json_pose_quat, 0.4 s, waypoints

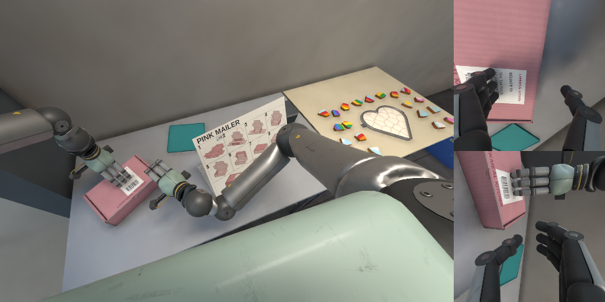R 464 137 168, 77 54 -34, 27 20 94, 22, tips 0 -21 145, 23 19 147, 0 19 146, -23 19 147. L 564 327 96, 5 3 -100, 81 58 6, 110, tips 0 65 145, 23 -64 146, 0 -63 146, -23 -62 146. Base. Head -17 56. Camera 118 -20 734, 53 -16 -83, -30 -96 0
{"right": {"position": [0.464, 0.137, 0.168], "rotation": [0.268, 0.376, 0.726, 0.510], "gripper": 0.022, "thumb": [0.000, -0.021, 0.145], "index": [0.023, 0.019, 0.147], "middle": [0.000, 0.019, 0.146], "ring": [-0.023, 0.019, 0.147]}, "left": {"position": [0.564, 0.327, 0.096], "rotation": [0.016, 0.457, 0.889, 0.026], "gripper": 0.110, "thumb": [0.000, 0.065, 0.145], "index": [0.023, -0.064, 0.146], "middle": [0.000, -0.063, 0.146], "ring": [-0.023, -0.062, 0.146]}, "base": [0.000, 0.000, 0.000], "head": [-0.301, 0.983]}

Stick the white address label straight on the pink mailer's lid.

{"right": {"position": [0.465, 0.138, 0.168], "rotation": [0.267, 0.377, 0.726, 0.509], "gripper": 0.023, "ring": [-0.023, 0.018, 0.147]}, "left": {"position": [0.562, 0.328, 0.073], "rotation": [0.028, 0.453, 0.889, 0.061], "gripper": 0.111, "index": [0.023, -0.062, 0.148], "middle": [0.000, -0.063, 0.148], "ring": [-0.023, -0.064, 0.146]}, "head": [-0.298, 0.984]}
